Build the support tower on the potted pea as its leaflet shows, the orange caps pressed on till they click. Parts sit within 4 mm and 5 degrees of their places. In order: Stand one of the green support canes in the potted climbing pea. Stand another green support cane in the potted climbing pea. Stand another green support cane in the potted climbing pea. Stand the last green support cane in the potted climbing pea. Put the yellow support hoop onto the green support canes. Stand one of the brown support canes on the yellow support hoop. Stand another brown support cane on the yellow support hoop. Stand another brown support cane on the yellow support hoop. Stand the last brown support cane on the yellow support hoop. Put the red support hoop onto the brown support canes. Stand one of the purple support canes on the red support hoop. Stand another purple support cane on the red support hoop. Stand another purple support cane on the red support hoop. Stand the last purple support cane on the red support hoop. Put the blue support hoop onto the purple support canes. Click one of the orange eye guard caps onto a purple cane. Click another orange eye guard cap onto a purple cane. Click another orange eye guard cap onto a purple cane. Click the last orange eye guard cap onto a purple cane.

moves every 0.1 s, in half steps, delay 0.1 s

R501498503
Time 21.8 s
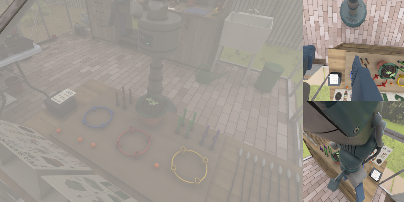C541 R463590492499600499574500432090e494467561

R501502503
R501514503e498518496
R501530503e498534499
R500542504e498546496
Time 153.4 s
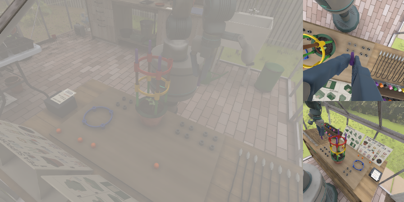C541 R552595401501600498586498449010e544483481

R431426536500500500500
R430428538
R428430537
R431436536
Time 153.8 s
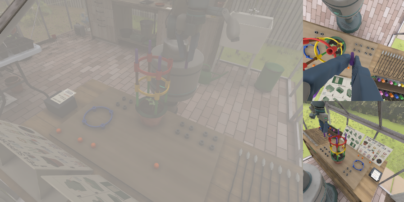C541 R537579408502600498586497449010e540480496

R438446534
R453468525
R470490517
R486504507
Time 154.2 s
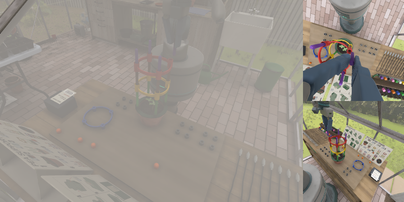C541 R525570414501600498586498449010e541480505

R496510502
hold
R501500503
R501498503
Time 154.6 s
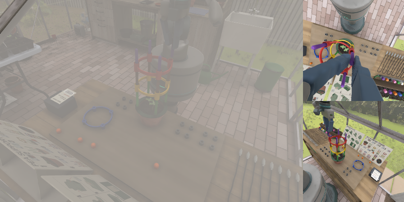C541 R524572415501600499586499449010e540480504

hold
hold
hold
R497510505
R494522506
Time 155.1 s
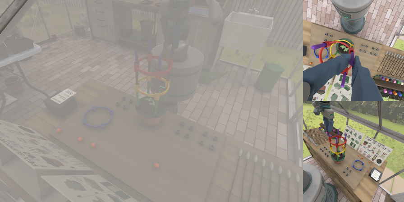C541 R524572415501600499586499449010e540480504

R495526504
R499524502
R501520503
R502514504
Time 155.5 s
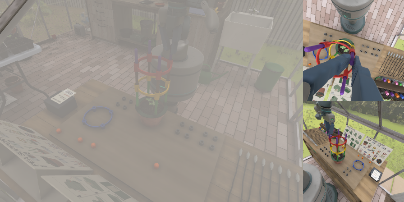C541 R523578415501600499586499449010e540480502

hold
hold
hold
hold
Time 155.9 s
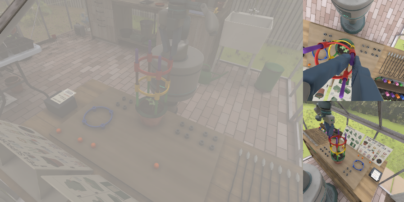C541 R523579415501600499586499449010e540480502

hold
hold
hold
hold
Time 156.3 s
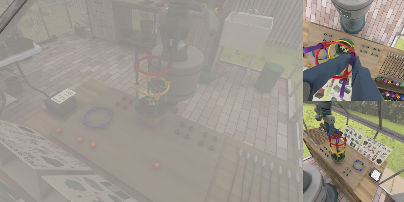C541 R523579415501600499586499449010e540480502

hold
hold
hold
hold
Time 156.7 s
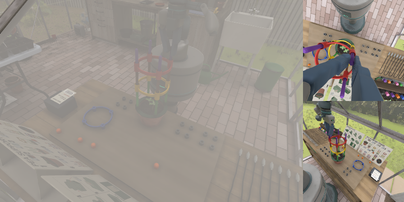C541 R523579415501600499586499449010e540480502

hold
hold
hold
hold
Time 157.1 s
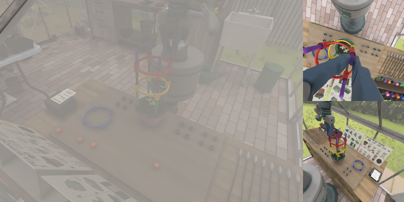C541 R523579415501600499586499449010e540480502

hold
hold
hold
hold
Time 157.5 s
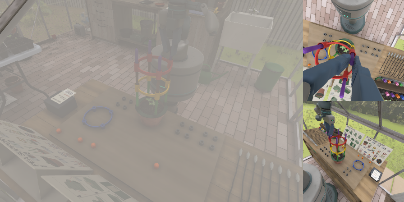C541 R523579415501600499586499449010e540480502

hold
hold
hold
hold
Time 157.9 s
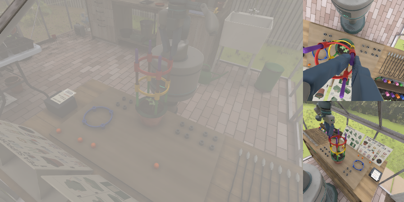C541 R523579415501600499586499449010e540480502

hold
hold
hold
hold
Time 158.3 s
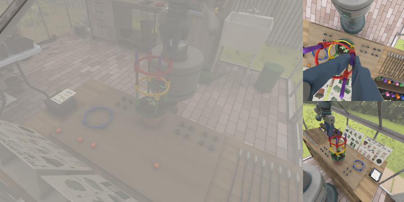C541 R523579415501600499586499449010e540480502

hold
hold
hold
hold
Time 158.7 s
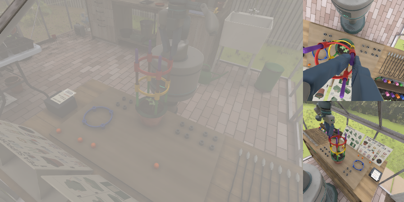C541 R523579415501600499586499449010e540480502

hold
hold
hold
R501500503500500500511
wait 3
R501492503
R502472501
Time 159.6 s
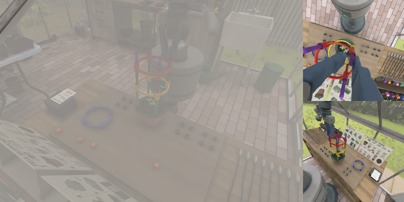C541 R523580415501600499586499449021e540480502

R503450499500502500500
R493432503500508500500
R478428505500514500500
R455452507500518500500
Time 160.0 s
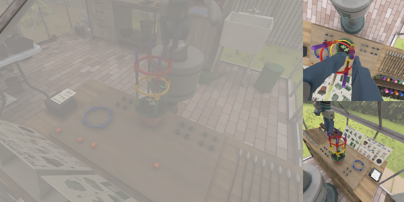C541 R523570415501600499585499447021e540480505

R434488510500522500500
R420522510500524500500
R413542513502526501500
R413554513502526501500
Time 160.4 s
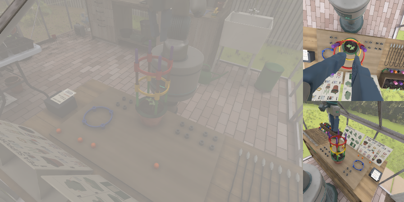C541 R510566416501600498575498434021e540480503

R413560513501526503500
R416562512501528503500
R418564513499528502500
R418566513499526502500
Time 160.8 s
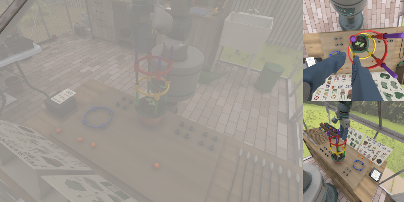C541 R490579418501600499560499420021e534480494

R418566513501526503500
R416562515501528503500
R417560518501528503500
R415556521501526503500
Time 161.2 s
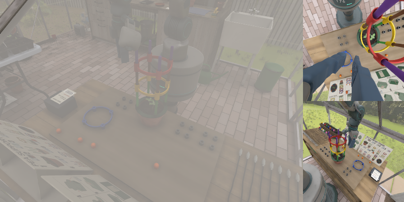C541 R472593420501600499542499409021e524483485

R414556523501526503500
R418562521501526503500
R428570520501526503500
R444582516500528504500
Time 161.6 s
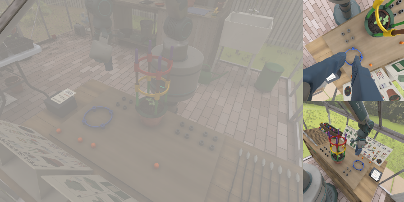C541 R453606424501600499523499403021e510488477

R458594513500528504500
R470600509501526503500
R480602506501526503500
R487604506499526502500
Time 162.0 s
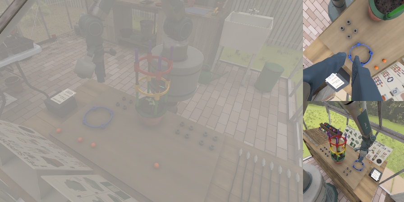C541 R442626427500600500503500400021e497497470

R492602505499526502500
R495598504501526503500
R499588502501522503500
R502570501499514502500
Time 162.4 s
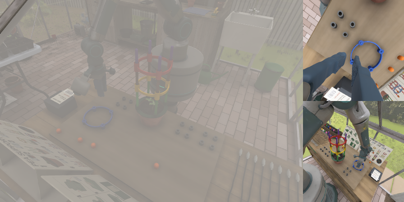C541 R440649427500600500483500402021e485508462

R502550501499508502500
R502532501
R502516501
R502504501500500500500
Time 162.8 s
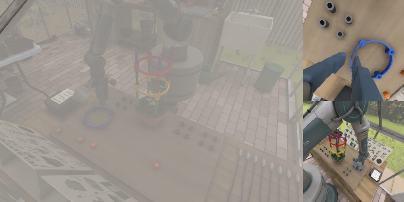C541 R439661427499600500475499403021e479516458

R502500501
hold
hold
hold
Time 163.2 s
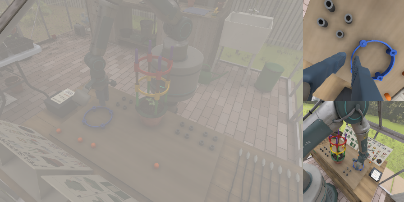C541 R439663428499600500475499403021e479516457

hold
R503496499
R504496498
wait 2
R502500501
R501514498
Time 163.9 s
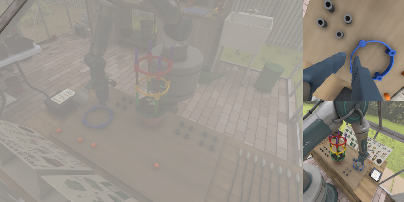C541 R440662427499600500475499403021e479516457

R501528498
R501538498
R503542502
R502532504
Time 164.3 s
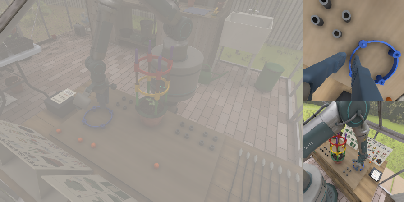C541 R439668427500600500475500403021e476520455

R502516504
R502506504
hold
R502498501
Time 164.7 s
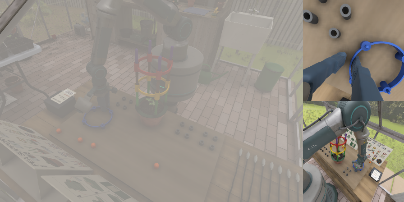C541 R440673427500600500475500403021e474524454

R502496501500500500479
hold
R503498499
hold
hold
